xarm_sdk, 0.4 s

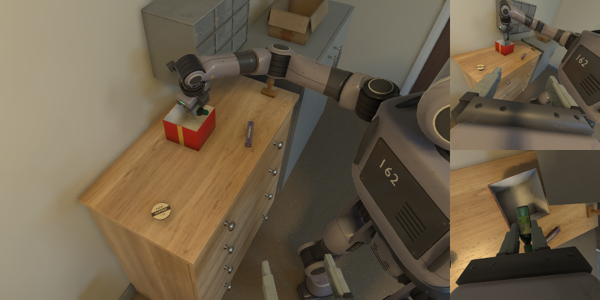R 473 -503 170, -9 -35 -93, -77 -57 29, 27. L 428 99 323, -19 -94 -28, -98 19 5, 94. Camera 603 270 864, -18 -63 -75, -96 28 0
right.set_servo_cartesian([473.3, -502.7, 169.8, 162.9, -12.7, -50.0])
right.set_gripper_position(243)
left.set_servo_cartesian([427.7, 99.0, 323.0, 171.0, -73.3, -92.1])
left.set_gripper_position(850)

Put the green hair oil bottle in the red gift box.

right.set_servo_cartesian([467.0, -516.4, 169.5, 161.7, -12.3, -51.6])
right.set_gripper_position(154)
left.set_servo_cartesian([427.4, 98.9, 322.7, 171.1, -73.3, -92.2])
